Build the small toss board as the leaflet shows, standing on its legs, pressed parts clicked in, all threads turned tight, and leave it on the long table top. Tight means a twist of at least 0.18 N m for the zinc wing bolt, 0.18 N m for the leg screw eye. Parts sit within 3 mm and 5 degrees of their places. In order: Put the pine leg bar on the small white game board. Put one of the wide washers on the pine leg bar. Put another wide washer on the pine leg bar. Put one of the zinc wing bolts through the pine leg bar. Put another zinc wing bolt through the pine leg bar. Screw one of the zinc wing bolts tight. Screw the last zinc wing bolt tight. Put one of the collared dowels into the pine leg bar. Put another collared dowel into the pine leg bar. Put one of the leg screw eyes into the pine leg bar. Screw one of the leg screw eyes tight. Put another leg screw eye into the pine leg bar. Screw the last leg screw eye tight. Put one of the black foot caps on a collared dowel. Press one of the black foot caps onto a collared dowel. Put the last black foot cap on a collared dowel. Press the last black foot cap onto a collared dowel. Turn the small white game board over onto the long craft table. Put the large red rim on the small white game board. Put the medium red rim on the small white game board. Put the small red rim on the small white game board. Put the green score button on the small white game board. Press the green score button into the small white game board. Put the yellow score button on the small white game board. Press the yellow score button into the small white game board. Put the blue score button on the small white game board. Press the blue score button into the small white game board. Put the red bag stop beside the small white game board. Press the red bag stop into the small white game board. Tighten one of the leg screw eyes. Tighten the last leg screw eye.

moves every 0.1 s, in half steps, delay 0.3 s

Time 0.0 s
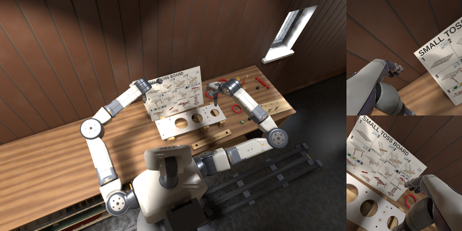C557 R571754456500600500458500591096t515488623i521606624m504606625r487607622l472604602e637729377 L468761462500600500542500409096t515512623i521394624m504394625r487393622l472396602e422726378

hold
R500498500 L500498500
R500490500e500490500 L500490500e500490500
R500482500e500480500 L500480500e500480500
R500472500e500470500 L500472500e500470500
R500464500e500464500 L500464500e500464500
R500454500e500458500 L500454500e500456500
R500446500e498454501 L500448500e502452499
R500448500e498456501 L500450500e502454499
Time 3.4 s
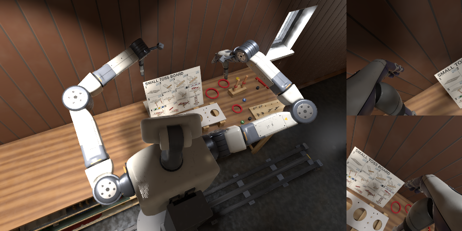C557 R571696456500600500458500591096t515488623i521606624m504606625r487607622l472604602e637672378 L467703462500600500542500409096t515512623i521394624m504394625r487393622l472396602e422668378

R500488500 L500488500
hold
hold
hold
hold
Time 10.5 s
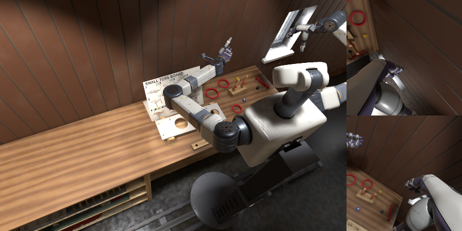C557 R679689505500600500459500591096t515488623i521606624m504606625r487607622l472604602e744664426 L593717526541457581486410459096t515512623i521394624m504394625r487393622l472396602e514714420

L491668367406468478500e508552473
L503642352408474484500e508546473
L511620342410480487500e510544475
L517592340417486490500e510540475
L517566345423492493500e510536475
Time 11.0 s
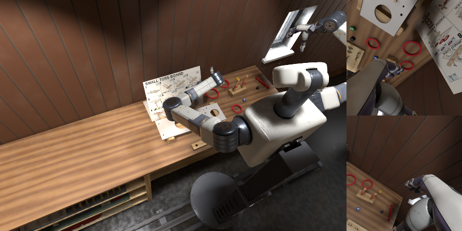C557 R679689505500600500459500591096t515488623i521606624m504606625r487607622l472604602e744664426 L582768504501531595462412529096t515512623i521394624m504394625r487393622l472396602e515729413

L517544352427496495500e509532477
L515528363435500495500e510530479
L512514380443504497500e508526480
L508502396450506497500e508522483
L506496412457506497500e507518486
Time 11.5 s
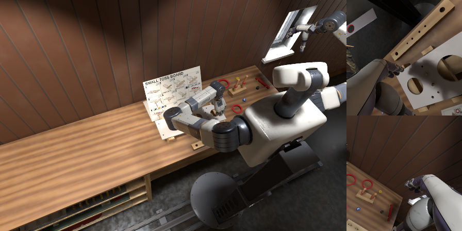C557 R679689505500600500459500591096t515488623i521606624m504606625r487607622l472604602e744664426 L585793461496586550451455575096t515512623i521394624m504394625r487393622l472396602e517739405

L503494428465506497500e506516487
L501492447473506499500e506512491
L500494464481504500500
L502496477488502501500
L501498490
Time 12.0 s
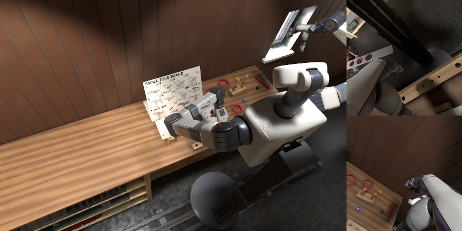C557 R679689505500600500459500591096t515488623i521606624m504606625r487607622l472604602e744664426 L587794433500600510454491589096t515512623i521394624m504394625r487393622l472396602e518745400

L501500497497500499500
hold
hold
L498506501t500498501i500502501m500502500r500502500l500502501
L498516501t500489501i500512501m500512500r500512500l500509505
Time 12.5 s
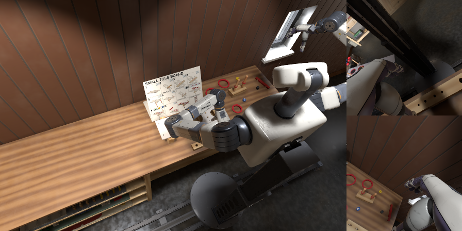C557 R679689505500600500459500591096t515488623i521606624m504606625r487607622l472604602e744664426 L587793427500600500456500590096t515512623i521394624m504394625r487393622l472396602e519746399

L500532500t500489501m500512500r500512500
L500544500t500487500i500512500m500512500r500512500l501507503
L500550500t500495500i500502500m500501500l501505502
L501552502t500486501i500507501m500505500r500507500l500505502
L501552502t500495500i500505500m500505500r500504500l499503501
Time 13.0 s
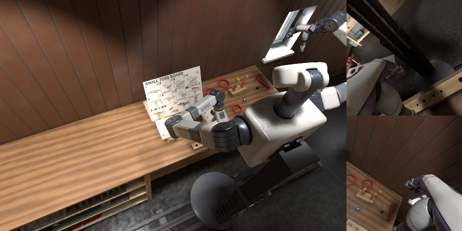C557 R679689505500600500459500591096t515488623i521606624m504606625r487607622l472604602e744664426 L587796428500600500456500590084t515503624i521405626m504403625r488403622l472403606e519747399

L500550500i500503500m500505500r500503500
L499550498i500498500m500501500l500501500
L500548500t501481498i500508500m500506500r500501500
L500536500t500501500i500502500m500502500
L500524500
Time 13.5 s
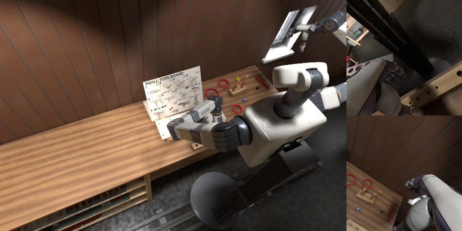C557 R679689505500600500459500591096t515488623i521606624m504606625r487607622l472604602e744664426 L587810428500600499456501590064t515491625i521413626m504412625r488412622l472411609e522750397

L500512500
hold
hold
hold
L500508500
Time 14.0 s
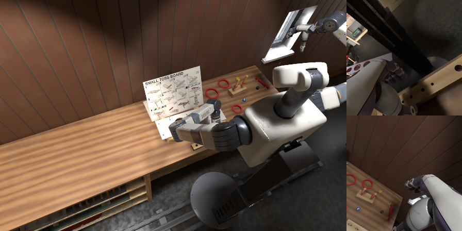C557 R679689505500600500459500591096t515488623i521606624m504606625r487607622l472604602e744664426 L587818428501600500456501590062t515491624i521415626m504414625r488413622l472411609e525752396

L500518500
L501534497
L499544498
L499544498
L501538497
L502532499
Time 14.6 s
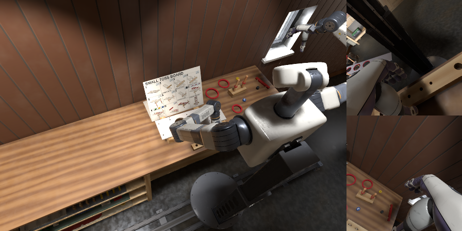C557 R679689505500600500459500591096t515488623i521606624m504606625r487607622l472604602e744664426 L587821428500600500456500590063t515493624i521414626m504414625r488413622l472411609e526753396

L500528500
L500520500
L500512500
L500506500
hold
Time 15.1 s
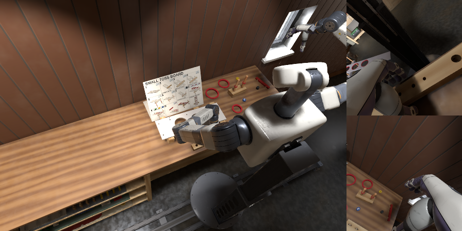C557 R679689505500600500459500591096t515488623i521606624m504606625r487607622l472604602e744664426 L587831427500600500456501590063t515493624i521414626m504414625r488413622l472411609e529755395

hold
Lt500495500i500503500m500505500r500505500l500505500
hold
Lm500505500r500505500l500505500
Lt500496500i500504500m500505500r500505500l500505500
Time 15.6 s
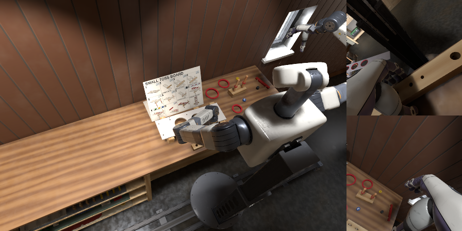C557 R679689505500600500459500591096t515488623i521606624m504606625r487607622l472604602e744664426 L587833427500600500456500590063t515493624i521414626m504414625r488413622l472412609e530756395

Lt500496500i500504500m500505500r500505500l500505500
Lt500496500i500504500m500505500r500505500l500505500
Lt500496500i500506500m500505500r500505500l500505500
Lt500496500m500505500r500505500l500505500
Lt500496500i500506500m500505500r500505500l500505500
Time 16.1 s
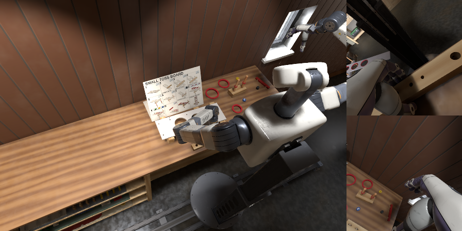C557 R679689505500600500459500591096t515488623i521606624m504606625r487607622l472604602e744664426 L587833427500600500456500590049t515485624i521420626m504423625r488422622l472421609e530756395

Lt499496500i500507500m500501500r500505500l500505500
Lt499496500i500507500m500499500r500505500l500505500
Lt499500500i500503500m500501500r500501500l500505500
Lt501491498i500505498m500504499r500502499
Lt501481496i500509497m500506498r500503499l500501500
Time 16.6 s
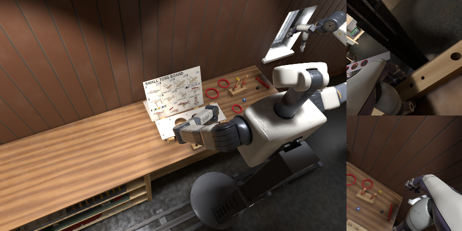C557 R679689505500600500459500591096t515488623i521606624m504606625r487607622l472604602e744664426 L587833427500600500456500590038t515481625i521428626m504427626r488429622l472429609e530756395

Lt502475494i500512497m500506498l501501500
hold
Lt502476494i499513497m500506499
hold
hold
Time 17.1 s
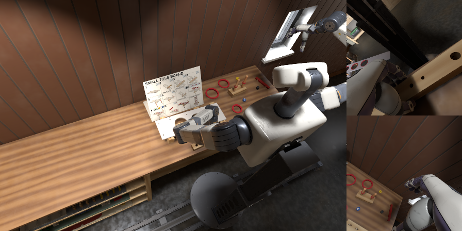C557 R679689505500600500459500591096t515488623i521606624m504606625r487607622l472604602e744664426 L587833427501600500456500590035t516480624i521430625m504430625r487430621l472431609e530756395

L500494500l500501500
L500486500
L500470500
L499458503501498502500
L498438511500490500500
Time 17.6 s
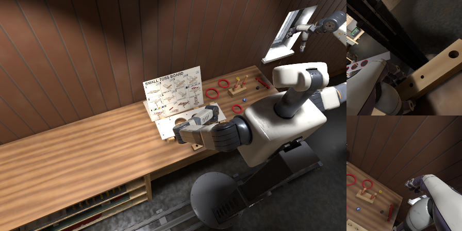C557 R679689505500600500459500591096t515488623i521606624m504606625r487607622l472604602e744664426 L587832427501600500456500590035t516479624i520430626m504430625r487430621l473432609e530756395

L497422517500484500500
L495408522500478500500t500477494l500501500
L494404523500476500500
L495404525500474500500
L494410528500472500500
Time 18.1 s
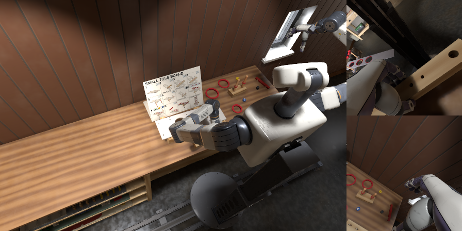C557 R679689505500600500459500591096t515488623i521606624m504606625r487607622l472604602e744664426 L586817430500600500449500586035t516479624i520430626m504430625r487430621l472432609e525753395

L494430535500466500500
L492452542500458500500
L492476549500450500500
L490492554500444500500e490496492
L489500555500442500500t499477494l500502500
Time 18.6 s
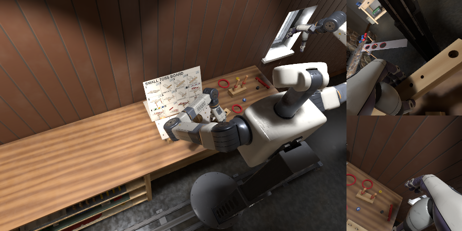C557 R679689505500600500459500591096t515488623i521606624m504606625r487607622l472604602e744664426 L585796437500600501428499570035t516479624i520430626m504430625r487430621l472432609e518748396

L487500557500444500500
L489500555500444500500
L489502555500444500500
L489514555503444501500
L490530554503446501500
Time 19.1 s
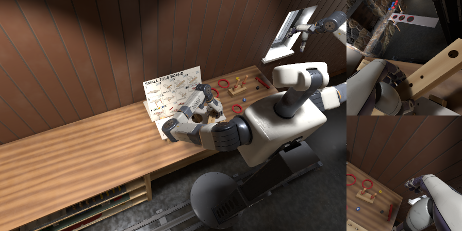C557 R679689505500600500459500591096t515488623i521606624m504606625r487607622l472604602e744664426 L582794451500600500404500527035t516479624i520430626m504430625r487430622l472433610e516747394

L492554549503450501500
L494570545502454499500
L495564532500466500500
L495546522501478502500
L498522511503488501500
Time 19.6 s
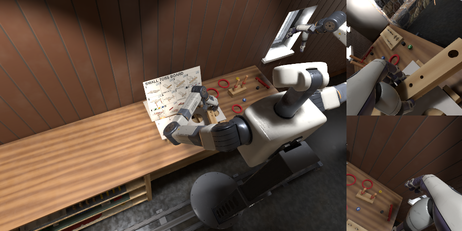C557 R679689505500600500459500591096t515488623i521606624m504606625r487607622l472604602e744664426 L580802465500600500402500480035t516479624i520430626m504430625r487430622l472433610e518751391

L499508503
hold
hold
hold
L502504499501502502500
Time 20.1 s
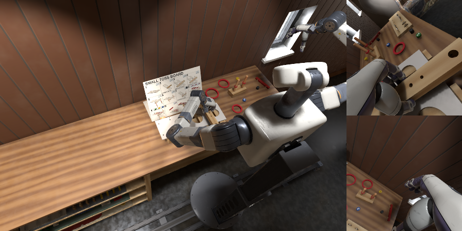C557 R679689505500600500459500591096t515488623i521606624m504606625r487607622l472604602e744664426 L579810469500600501406500465035t516479624i520430626m504430625r487430622l472433610e522754390

L501510497503502501500
L502516496506502501500t498477494i500513497m501507498
L501518497506502501500
L502514499
L500510500
L500506500
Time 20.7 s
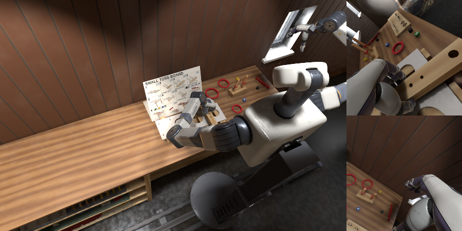C557 R679689505500600500459500591096t515488623i521606624m504606625r487607622l472604602e744664426 L579813469499600503406500467035t515479624i521430626m504430625r487430622l472433610e522755389

hold
hold
hold
L500502500
L500506500
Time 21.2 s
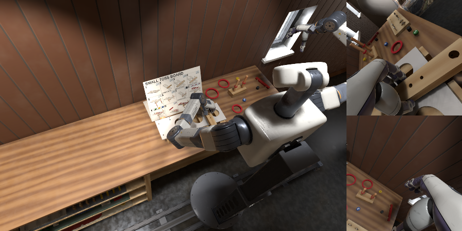C557 R679689505500600500459500591096t515488623i521606624m504606625r487607622l472604602e744664426 L579815469499600504406500467035t514479624i521430626m505430626r487430622l472434610e523755389

L500508500t501477494i500513497l499500500
L502510499
L502508499
L500506500
hold
hold
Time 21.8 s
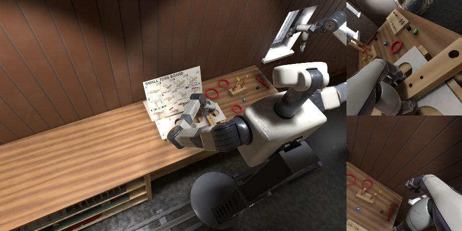C557 R679689505500600500459500591096t515488623i521606624m504606625r487607622l472604602e744664426 L579816469499600504406500467035t515479624i521430626m505430626r487430622l472434610e524756388

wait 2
Ri499500500m500493500r500499500
Ri497500500m500467494r500480501l501492504
Ri495500500m501445473r501448487l503463506
Ri495500500m502449457r502438457l507439486 Lm500507497l501500500
Rm502473461r502459447l506447460
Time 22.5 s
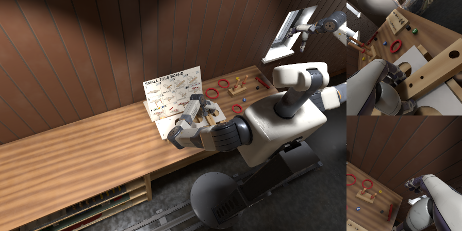C557 R679689505500600500459500591096t515488623i521606624m504605625r487606622l472604602e744664426 L579817469499600504406500467035t515479624i521430626m505430625r487430622l472434609e524756388

Rm501492478r502486461l505474456
Rm500497492r501498487l501496474
Rm500499495r500500498l500500492
Rr500500498
Rr500500498l500500498
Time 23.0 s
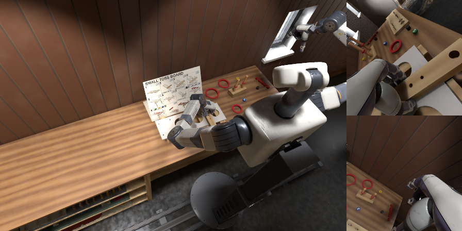C557 R679689505500600500459500591072t515488623i515605624m506544580r490540571l479538571e744664426 L579817469499600504406500467035t515479624i521430626m504430625r487430622l472434609e524756388

Rt500509502i500485502r500500497l500501496 Lt500486497i500508498m500504499r500502500
Rt500512501i500483498 Lt500498500i500501500m500501500r500501500
Rt500512501i500485496 Lt500502500i500498500m500498500r500498500l500498500
Rt500509498i501487484 Lt500503500i500496500m500496500r500496500l500496500
Rt500510492i501489485 Lt500507500i500491500m500492500r500492500l499492501
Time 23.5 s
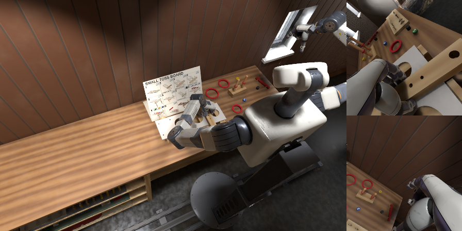C557 R679689505500600500459500591068t515490624i515602625m506543575r490540567l479539562e744664426 L579817469499600504406500467035t515480624i521430626m504430625r487430622l472434609e524756388

Rt500512485i501490489 L500502500t500507500i500491500m500492500r500491500l500485500
Rt500511484i501490496 Lt500504500i500494500l501487499
Rt501511489i501489499 Ll501492499
Rt501511495i501493500 Lt500499500l500498500
Rt501510499i500495500
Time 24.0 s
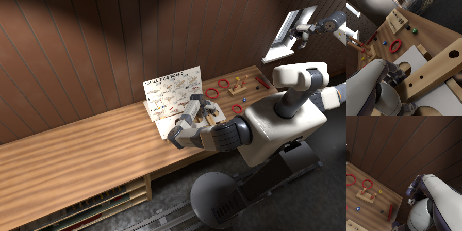C557 R679689505500600500459500591035t516510617i516576608m506543575r490540566l479539560e744664426 L579817469499600504406500467050t515487624i521421626m504422625r487422622l471424610e524756388

Rt501510500i500496500 Ll500501500
hold
Rt500500499i501494498m500500499l500500499
Rt500496500i500499500l500499500
Rt500501500m500501500
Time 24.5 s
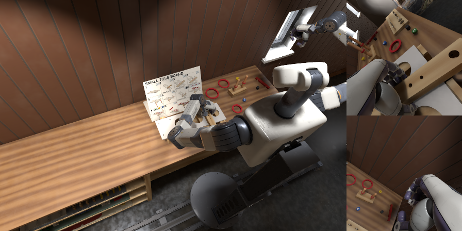C557 R679689505500600500459500591013t517526607i517565608m506543575r490540566l479539560e744664426 L579817469499600504406500467053t515487624i521419626m504420625r487419622l472417610e524756388

Rt501509497i501493497m500501499r500501499l501500499
Rt500502500i500501500m500500501r500501500l501500500
Rt500500501m500500501r500500501
Rr500500501
Rt500499500
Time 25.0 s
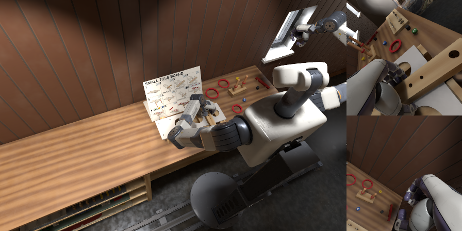C557 R679689505500600500459500591007t517530606i518562607m506544574r490540566l479539559e744664426 L579817469499600504406500467052t515487624i521419626m504420625r487419622l472417609e524756388

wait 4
L500498500
L500496500
L500488500
L500474500
L494460499502498499500
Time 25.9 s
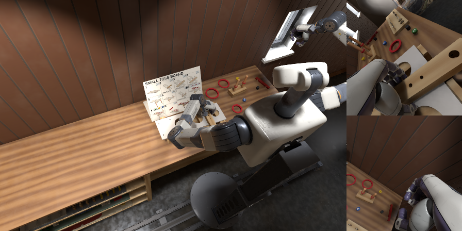C557 R679689505500600500459500591008t517530606i518564607m506544574r490540566l479539560e744664426 L579817469499600504406500467052t515487624i521419626m504420625r487419622l472417609e524756388

L481458496501490497500
L459466489499478496500t500490500i500509500m500509500r500510500l500509500
L435482481501466494500t500488500i500512500m500512500r500512500l500512500
L417496476502456492500t500488500i500513500m500512500r500512500l500511500
L407500472503450491500t500489500i500512500m500512500r500511500l500511500
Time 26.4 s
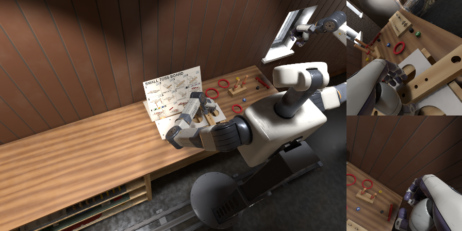C557 R679689505500600500459500591008t517530606i518564607m506544574r490540566l479539560e744664426 L578810469499600504407501464052t515487624i521419626m504420625r487419622l472417609e521755387

L409508474503452491500t500491500i500507500m500505500r500505500l500505500
L417522476502456492500t500496500i500505500m500505500r500505500l501505500
L433534482501464494500t500500499i500503499m500501499
L456538488501476497500t500493498i500505498m500504499
L478534495502486499500t500499500i500500499m500501500
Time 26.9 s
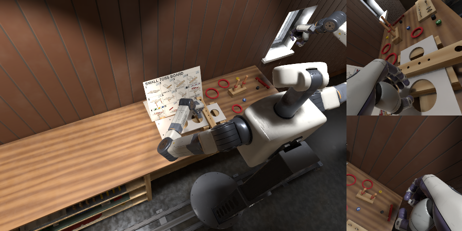C557 R678689505500600500459500591008t517530606i518564607m506544574r490540566l479539560e744664426 L557808463505600507427508433019t515470625i521437626m504437625r487436622l472434609e511754368

L490530499i500499501
L499526498t500502501
L502522499
L502516499
L502516499
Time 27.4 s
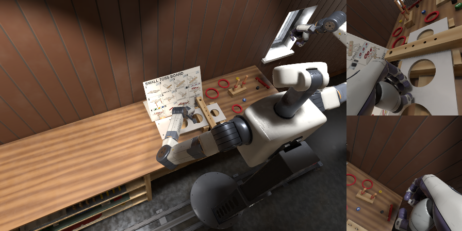C557 R679689505500600500459500591008t517530606i518564607m506544574r490540566l479539560e744664426 L547816460506599509442511419013t515467624i521439625m504439625r487438622l473436609e511755360

L502518499
hold
hold
Lt500502500
Lt500502500
Lt500502501
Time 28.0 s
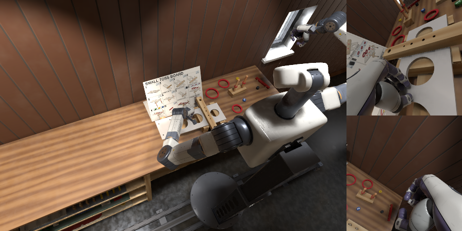C557 R679689504500600500459500591008t517530606i518564607m506544574r490540566l479539560e744664426 L547818460506599509442511419013t515467624i521439626m504439625r487438622l473436609e512755360

hold
hold
R497502509 Lt499502501
Lt499502501
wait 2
Lt499502501
R498502504
R493506504497502502500
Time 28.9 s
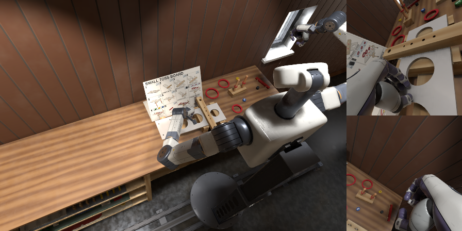C557 R679689505500600500459500591008t517530606i518564607m506544574r490540566l479539560e744664426 L547818460506599509442511419013t515467624i521439626m504439625r487438622l473436609e512755361

R488512503491504508500 Lt499503501
R482518502487506516500
R478522503483508521500e498510511
R471526503477510527500e498508511
R462532501470514532500
R457534500464518536500 Lt500503501
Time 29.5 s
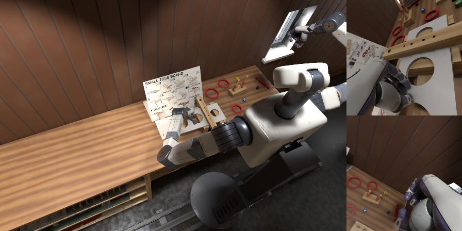C557 R676691504492599494462503592008t517530606i518564607m506544574r490540566l479539560e744666427 L547818460506599509442511419013t515467624i521439626m504439625r487438622l473436609e512755361

R454534499458520542500e498530523
R451534501452524546500e497530524
R451534501443528548500e496538527
R448534505435532550500e496544527
R449532510429536552500e495546525 Lt499504501
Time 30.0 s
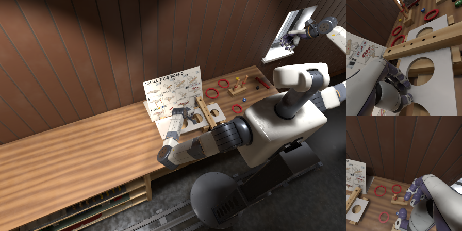C557 R665698502459586469472520594008t517530606i518564607m506544574r490540566l479539560e743671432 L547818460506599509442511419013t515467625i521439626m504439625r487438622l473436609e511755361

R452530518420538553500e492554527
R456530524411542554500
R463534531404544554500
R470540541394544553500
R479550552388544552500
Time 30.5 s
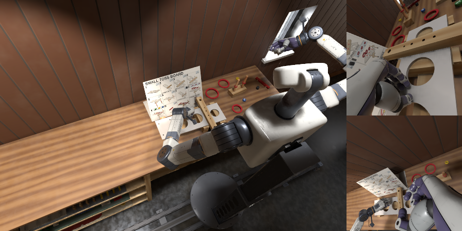C557 R651704503418529451479564574008t517530606i518564607m506544574r490540566l479539560e742682439 L547818460506599509442511419013t515467625i521439626m504439625r487438622l473436609e511756361

R489564560381544552500
R503582565375544554500
R512604569369542556500
R522624569367542557500e481578493
R529646565366544558500e481576489
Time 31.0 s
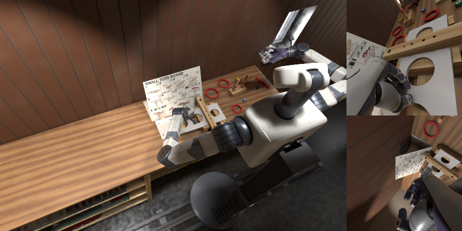C557 R646713516411455500455589503008t517530606i518564607m506544574r490540566l479539560e739699443 L547818460506599509442511419014t515468625i521439626m504439625r487438622l473436609e511756361

R537666559370550557500e479578483
R540686553378556552500e476580478
R541698547391564538500e471576478
R534686537411562518500e470564484
R525658527432554495500e470550491
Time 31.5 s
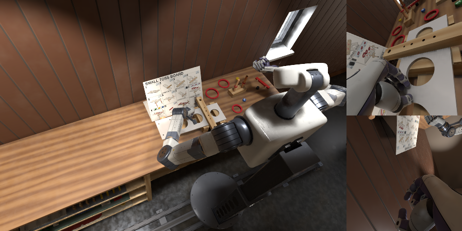C557 R655750536454470583411521459008t517530606i518564607m506544574r490540566l479539560e734720441 L547818460506599509442511419014t515468625i521439626m504439625r487438622l473436609e511756361

R516622521450540475500e474534500
R508594516460526464500e476526507
R505570511465516458500
R503554505465508458500e479516512
R500542500466500460500e479510516
